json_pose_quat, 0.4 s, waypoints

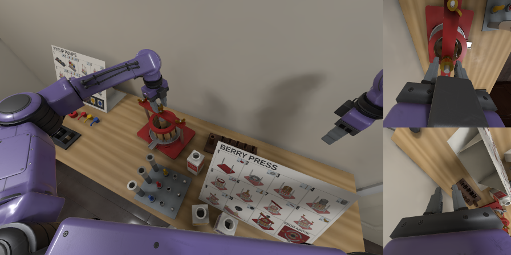R 420 -400 322, 0 0 -100, -65 76 0, 26. L 578 193 229, 0 0 -100, -83 56 0, 40. Base. Head 6 54. Camera 123 7 726, 58 6 -81, 10 -100 0
{"right": {"position": [0.420, -0.400, 0.322], "rotation": [0.000, 0.344, -0.939, -0.001], "gripper": 0.026}, "left": {"position": [0.578, 0.193, 0.229], "rotation": [0.002, 0.468, -0.884, 0.001], "gripper": 0.040}, "base": [0.000, 0.000, 0.000], "head": [0.098, 0.948]}

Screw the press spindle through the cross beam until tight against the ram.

{"right": {"position": [0.419, -0.401, 0.322], "rotation": [0.000, 0.346, -0.938, -0.001]}, "left": {"position": [0.578, 0.193, 0.230], "rotation": [0.001, 0.850, -0.527, -0.002]}, "head": [0.093, 0.944]}
